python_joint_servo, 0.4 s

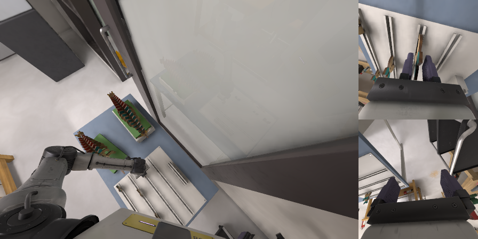R joints -66 21 18 133 -149 87 -139, -23 -370 244, -30 7 -95, -62 -77 14, 94. L joints 21 46 -95 102 30 -64 -46, 153 250 78, -17 10 -98, 82 -54 -20, 24. Torso joints 743. Camera 215 13 981, 36 9 -93, 24 -97 0
right.servo_j([-1.158, 0.359, 0.323, 2.317, -2.593, 1.522, -2.433])
right.gripper.move(0.094)
left.servo_j([0.364, 0.810, -1.665, 1.788, 0.526, -1.118, -0.800])
left.gripper.move(0.024)
torso.move(0.743)

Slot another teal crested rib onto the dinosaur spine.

left.servo_j([0.365, 0.810, -1.666, 1.790, 0.527, -1.129, -0.798])
left.gripper.move(0.000)
